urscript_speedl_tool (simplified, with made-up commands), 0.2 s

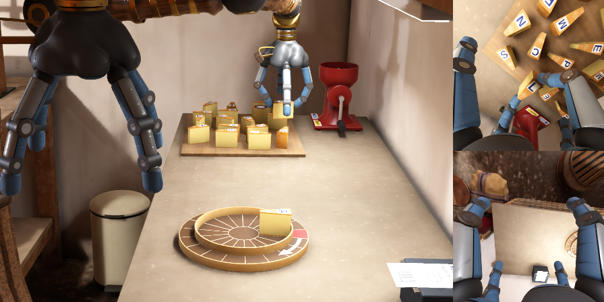R -164 261 762, 0 100 0, 64 0 77, 195, tips 0 -110 179, 109 0 179, 0 109 179, -109 0 179. L 169 455 1840, 0 100 0, -100 0 1, 55, tips 0 38 179, 130 0 170, 0 -37 178, -130 0 168. Base. Camera 573, 0 31 95, 100 -1 0

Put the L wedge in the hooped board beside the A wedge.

right: speedl(in_tool([0.000, 0.000, 0.000, 0.00, 0.00, 0.00]), a=5)
right: rq_move(0)
right: set_thumb([0.000, 0.000, 0.000])
right: set_index([0.000, 0.000, 0.000])
right: set_middle([0.000, 0.000, 0.000])
right: set_ring([0.000, 0.000, 0.000])
left: speedl(in_tool([0.107, 0.012, -0.089, -0.01, -0.01, -0.44]), a=5)
left: rq_move(202)
left: set_thumb([0.000, 0.000, 0.000])
left: set_index([-0.026, 0.000, 0.017])
left: set_middle([0.000, 0.000, 0.000])
left: set_ring([0.015, 0.000, 0.010])
set_base([0.000, 0.000, 0.00])
